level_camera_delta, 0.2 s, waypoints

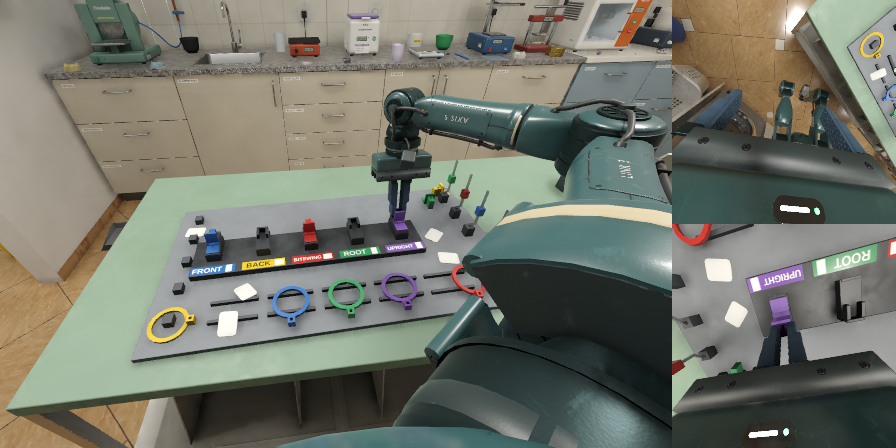R 135 389 517, 4 98 -20, -99 0 -16, 11. L -378 178 18, 0 100 0, 73 0 68, 110. Base. Head -43 40. Camera 463, 0 64 77, 100 0 0

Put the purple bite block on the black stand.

R500504500501500500489 L500500501 B500500500 E501500
